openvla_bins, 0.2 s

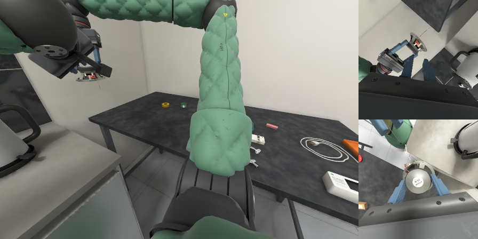R -352 -203 461, 4 97 25, -98 9 -19, 63. L -302 -160 354, -48 -9 87, -57 79 -23, 25. Camera 378, 1 -88 -48

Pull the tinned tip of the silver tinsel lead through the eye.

128 128 128 128 128 128 123 135 129 115 128 128 128 58
